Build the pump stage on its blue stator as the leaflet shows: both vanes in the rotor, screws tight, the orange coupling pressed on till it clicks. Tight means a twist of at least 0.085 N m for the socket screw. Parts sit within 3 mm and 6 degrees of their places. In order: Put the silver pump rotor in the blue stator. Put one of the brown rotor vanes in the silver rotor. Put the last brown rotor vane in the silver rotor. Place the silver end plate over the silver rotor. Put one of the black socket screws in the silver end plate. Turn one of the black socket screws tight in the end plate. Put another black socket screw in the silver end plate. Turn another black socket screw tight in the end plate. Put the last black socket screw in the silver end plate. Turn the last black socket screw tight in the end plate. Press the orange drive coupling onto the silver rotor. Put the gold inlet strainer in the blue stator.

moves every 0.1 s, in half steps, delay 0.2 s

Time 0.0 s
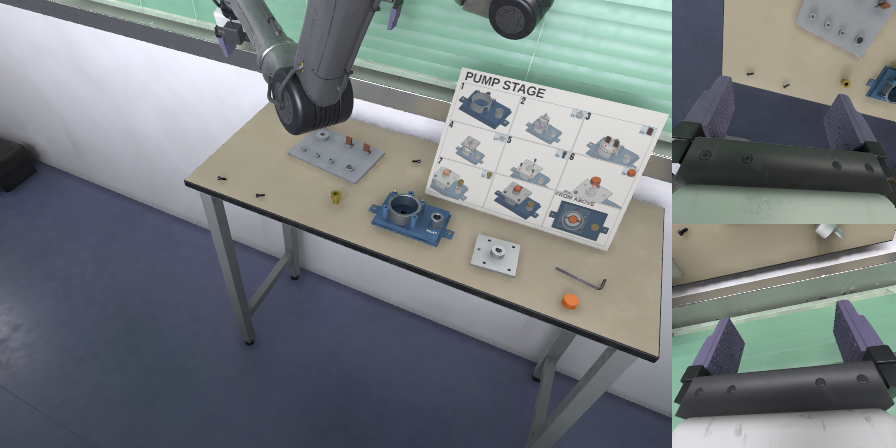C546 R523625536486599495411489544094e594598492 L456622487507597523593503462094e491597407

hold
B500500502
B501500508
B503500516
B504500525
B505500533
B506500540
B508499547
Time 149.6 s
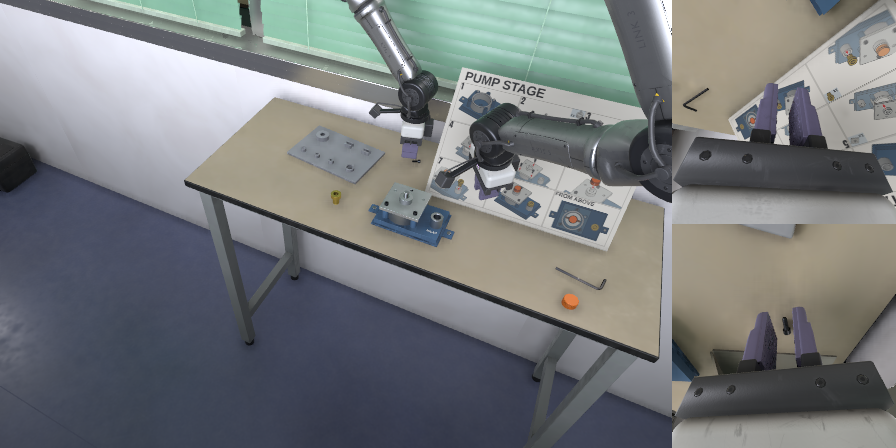C546 R548694494500600500520500598020e503584517 L577665426515597521482482597016e598580352

hold
R500504500
hold
hold
R500500500500500500480 L500500500500500500503
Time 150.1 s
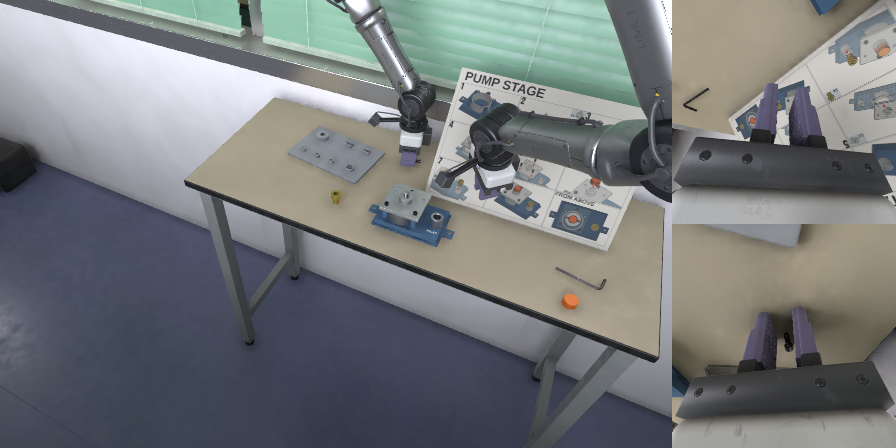C546 R548699493500600501521499598020e504587511 L577665426515597521482482597016e598580352

hold
hold
hold
hold
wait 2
R499490496498502499500
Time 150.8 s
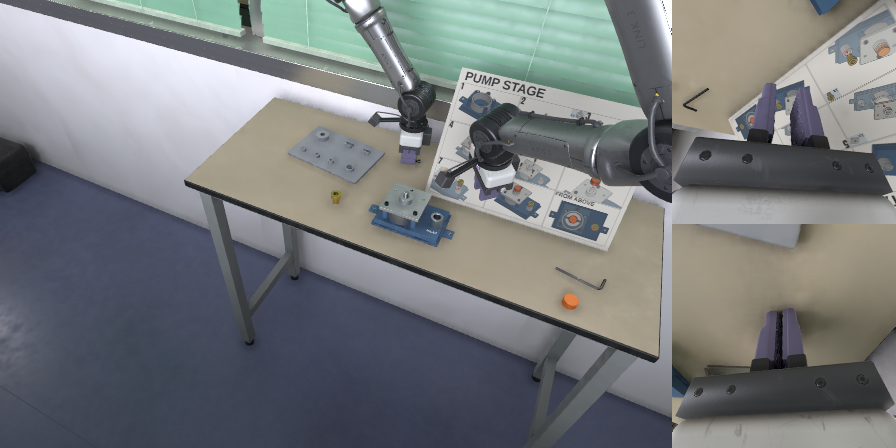C546 R548699493500600501521499598003e504587511 L577665426515597521482482597019e598580352

R499478489497504497500
R495460474492508492500
R491446450488514484500
R484436425482522476500
R481432405477528471500 L496498501501498502500
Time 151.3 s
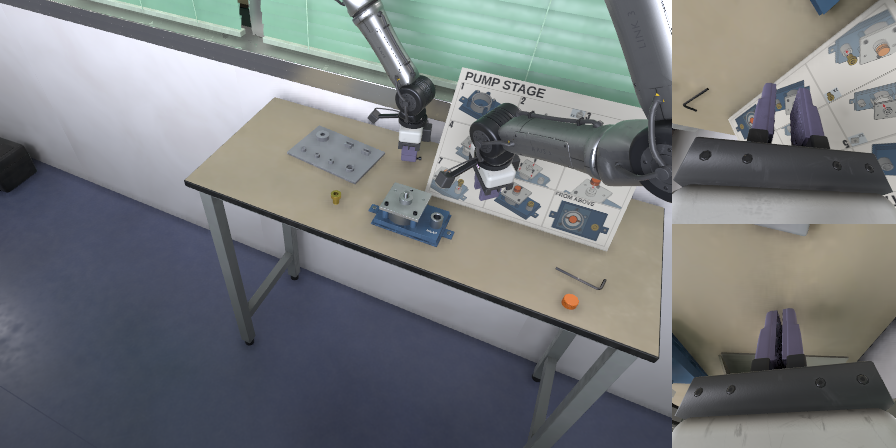C546 R548693489504600497525502597003e502585516 L577665426515597521482482597019e598580352

R479430395476530466500 L478492506504486509500
R480430393477530463500 L454482514509470519500
R481428391478528461500 L427470525516452531500
R478430392480528459500 L406460532524440540500
R480434399482526460500 L397456536534434541500
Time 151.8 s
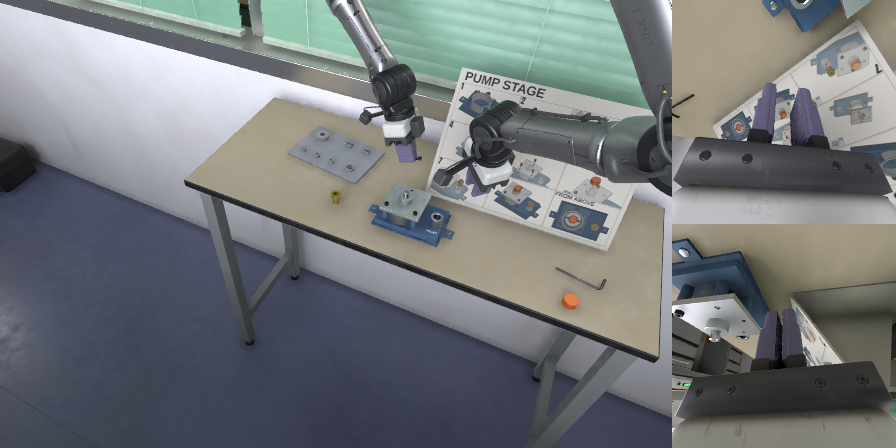C546 R543676465528593476549508587003e491583527 L571663428503596527471475593019e600579352

R483440412485522463500 L398456532539436538500
R487454434489516472500 L413460528537448531500
R491470456493510481500 L436468522531464523500
R496486478 L465482513519480514500
L486494504
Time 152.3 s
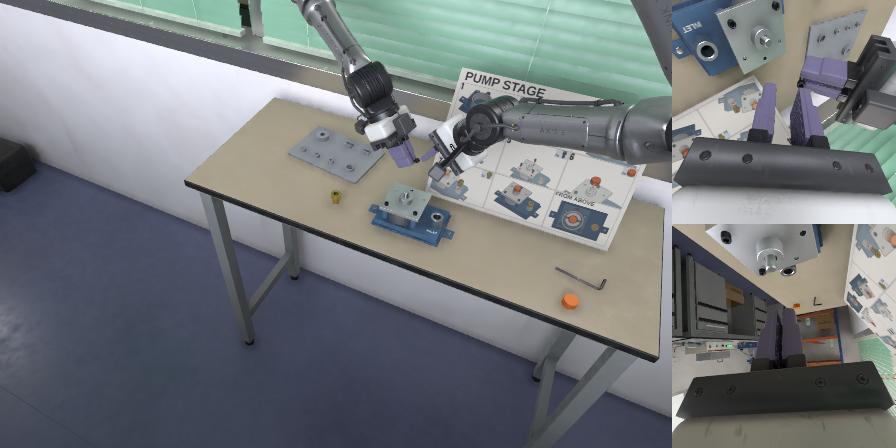C546 R538661444547578458566501575003e477588524 L547652436457580542444440557019e610576359

hold
hold
L496506501
L491512504
L488516507
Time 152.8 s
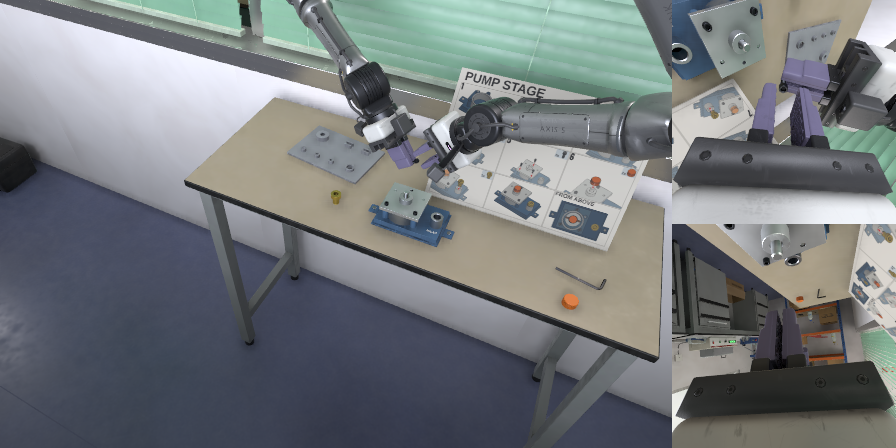C546 R538660442548576457567500574003e476588523 L544651437452576544444435551019e612576362

L490518507
L492514506
L493510504
hold
hold
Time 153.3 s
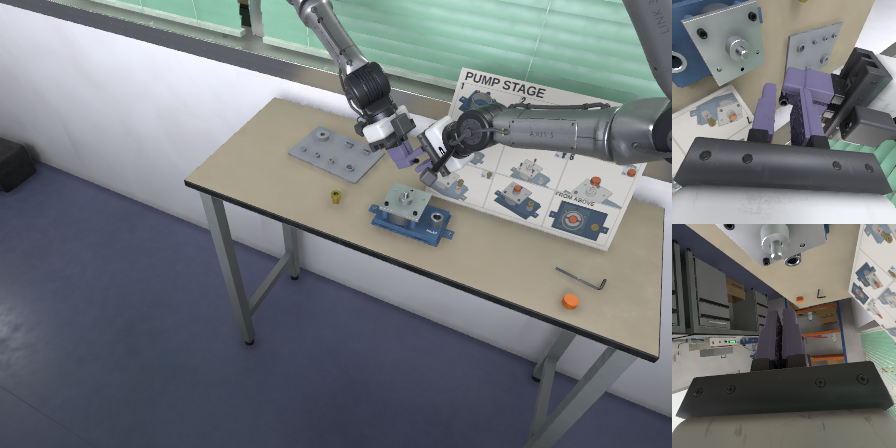C546 R538660442548576457567500574003e476588523 L541655439452576544444435551019e609579364

hold
L500500500500500500481
hold
hold
hold
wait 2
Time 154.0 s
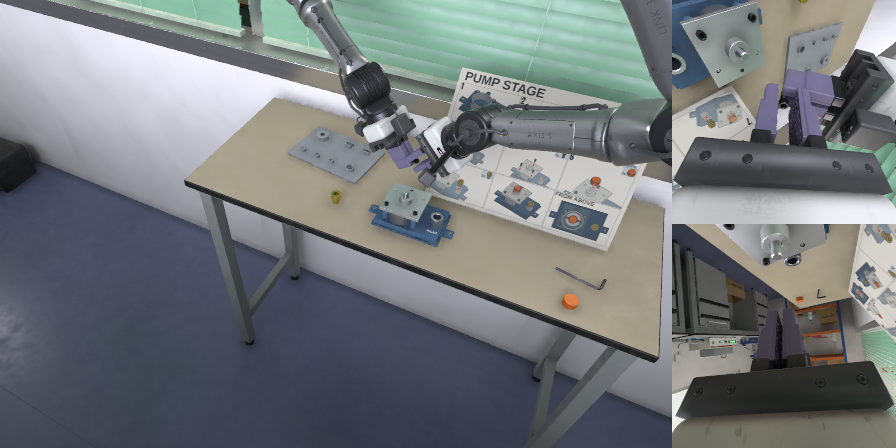C546 R538660442548576457567500574003e476588523 L541655439452576544444435551011e609579364

hold
hold
R500500500501500498517
hold
hold
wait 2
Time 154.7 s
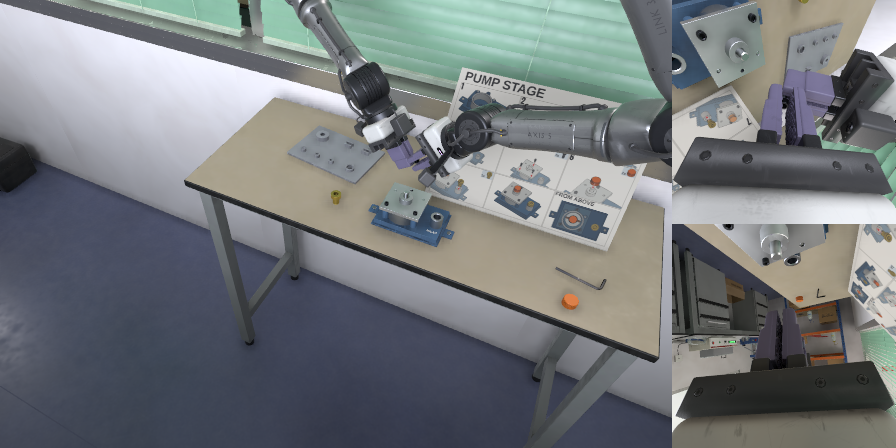C546 R538660442549576457567500575005e475589523 L541655439452576544444435551009e609579364

hold
R495490505 L505494497
R483472516 L513482489
R473470530503500503500 L515488492497498495500
R465488542510500507500 L509512505492496483500
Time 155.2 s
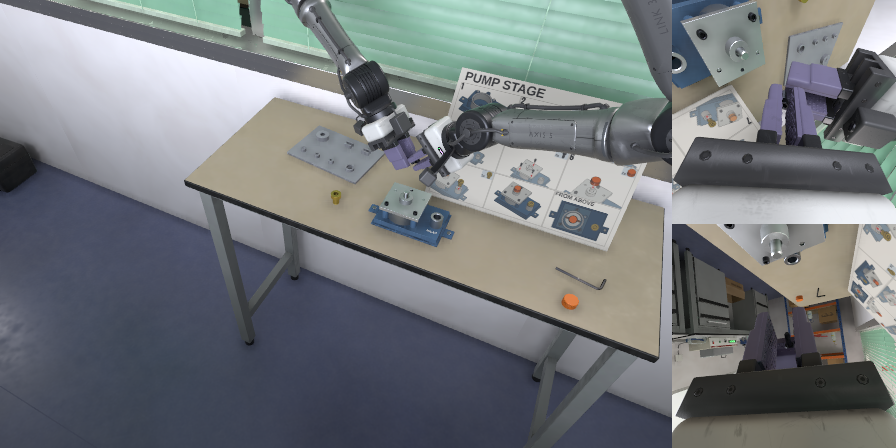C546 R537659443549576457567500575020e475588523 L542654438452576544444435551009e609579364

R454508562520498512500 L500546523481490470500
R437518586527496514500 L497576534469482454500
R427520604533494517500 L499590541463478446500
R424520610536494518500 L500592544459476445500
R424518608536496518500 L502580536460478451500
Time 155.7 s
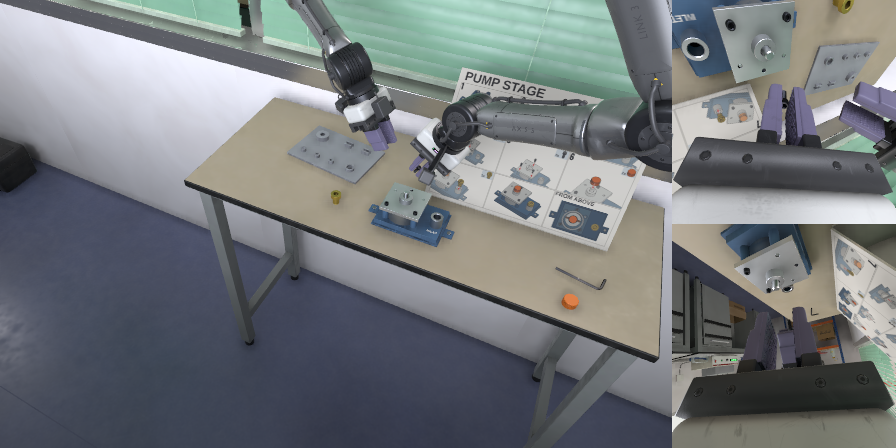C546 R525658458543585470565494575020e468582532 L543664442469591527426459553009e606584371

R422520607536496518500 L502558530469482462500
R422518607536494518500 L501534517480490476500
R423518605536494520500 L501516504
R432516595533496517500
R448512577527496514500
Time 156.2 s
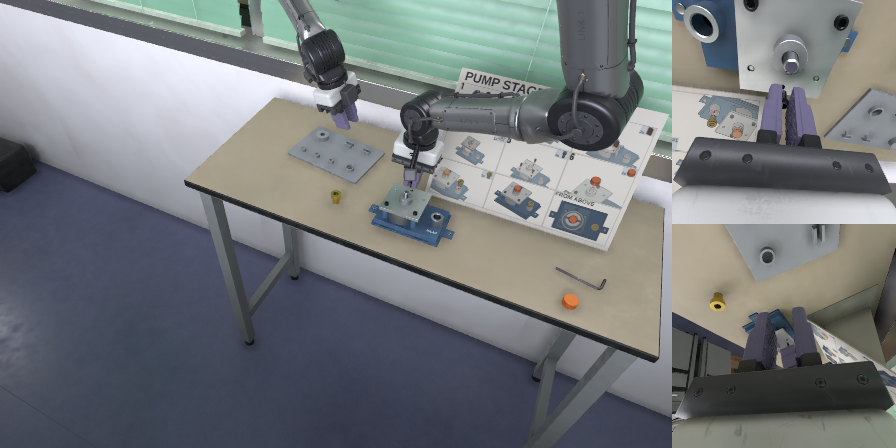C546 R505663486528596501564480574020e456573541 L543679449499600499411500546009e593595396

R466508547516496509500
R484504520507498504500
hold
hold
hold
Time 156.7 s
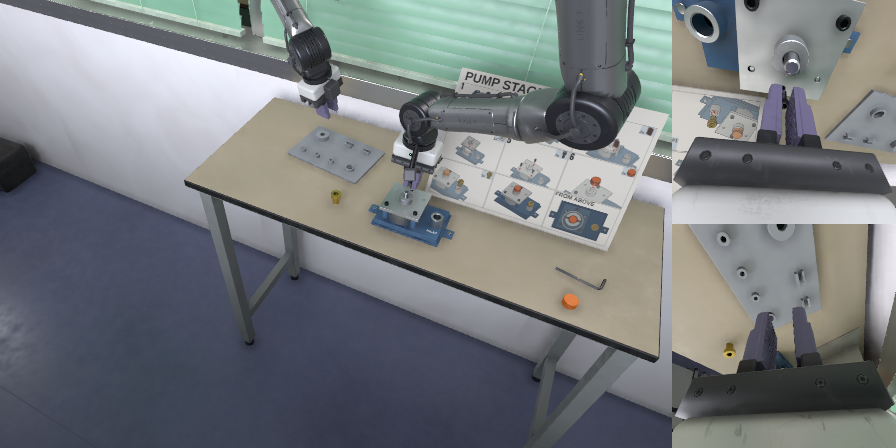C546 R496665500519597517564474572020e450569544 L543680449499600499411500546009e592595396

hold
L500502500
R500500500 L500506500498500499500
L500510500
L502512501
L502510499
L501506498
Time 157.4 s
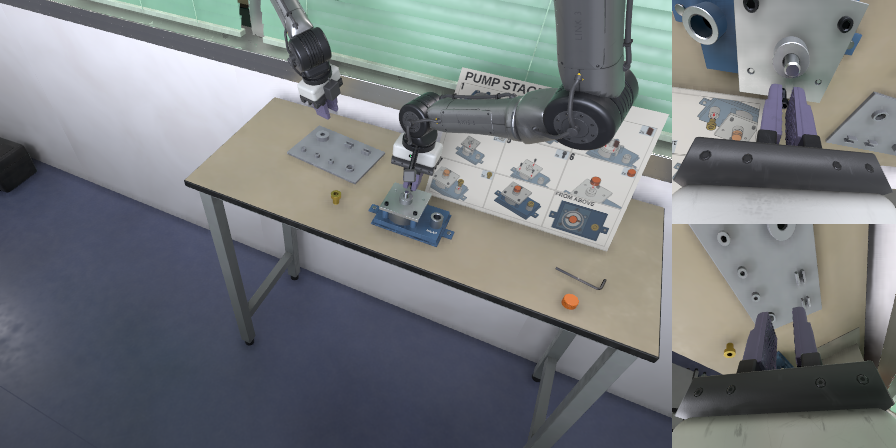C546 R496665500519597517564474572020e450569544 L543681449499600498411500546009e592595397

hold
L500502500
hold
hold
L500504500
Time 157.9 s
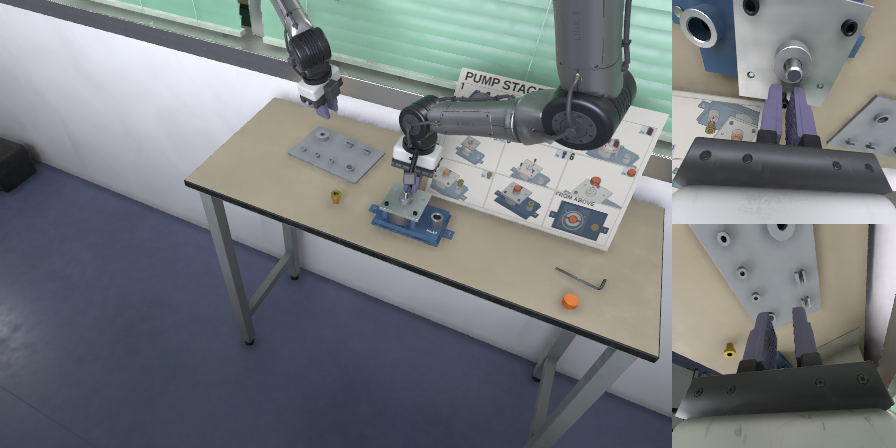C546 R496665500519597517564474572020e450569544 L544682449499600498411500546009e591595397

L500508500
L500510500
L500508500
L500506500
hold
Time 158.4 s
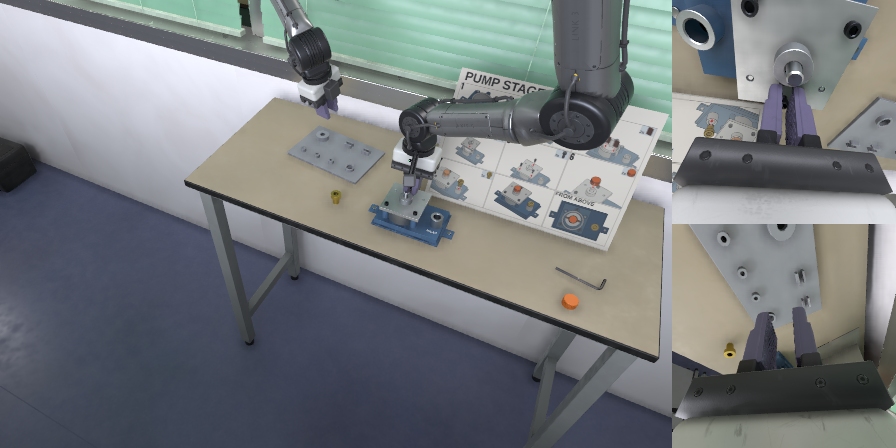C546 R496665500519597517564474572020e450569544 L543684449499600498411500546009e591596397

hold
L501500502501544498500
L501500502502590499500
L501500502502614499500
L501500502501614498500
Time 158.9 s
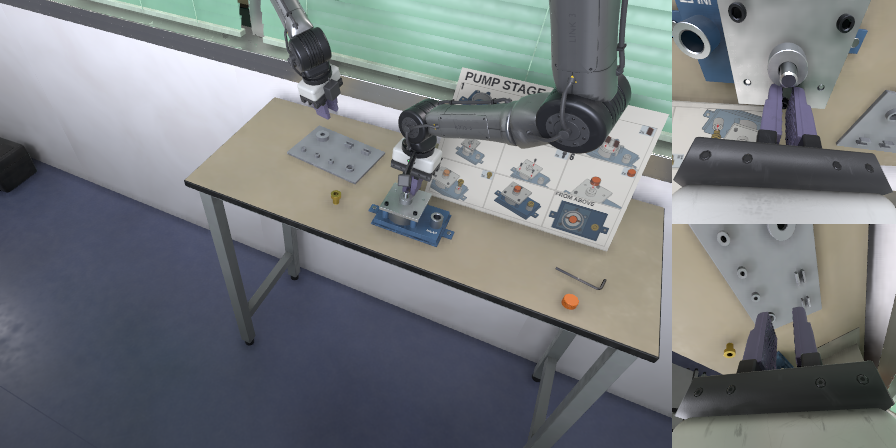C546 R496665500519597517564474572020e450569544 L543684449500600499422500562009e589596396

L501500502501614498500
L502500501501616498500
L502500501500614500500
L502500501500614500500
L502500499500614500500
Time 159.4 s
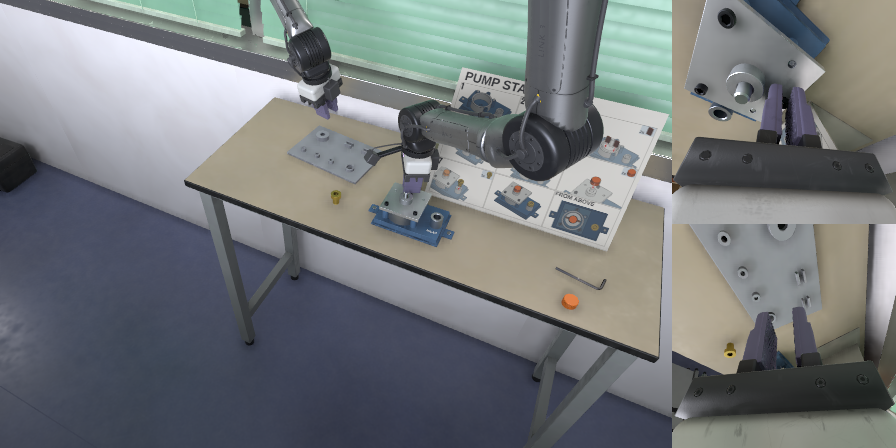C546 R495665500519597517564474572020e450569544 L543684450500600500512500599009e575600385

L502500499500608500500
L502500499501568498500
L503500497501528498500
hold
hold
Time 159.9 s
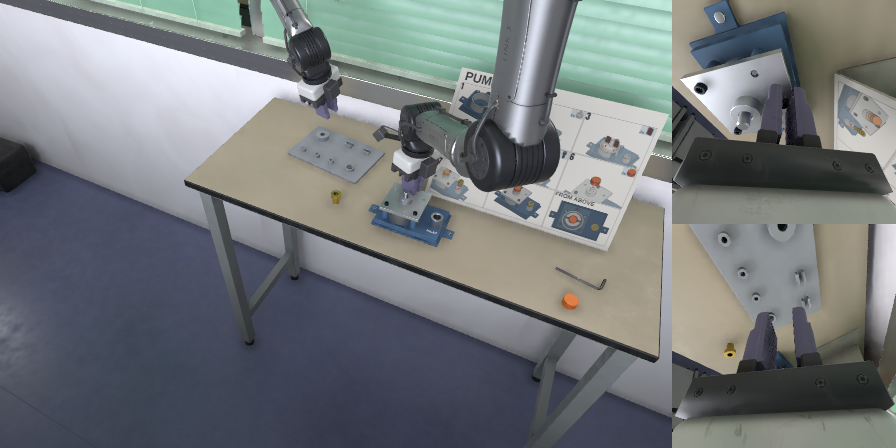C546 R495665500519597517564474572020e450569544 L543684450500600500581500559009e559602378

L501500496498498499510
L501500496498498499508
hold
hold
hold
hold
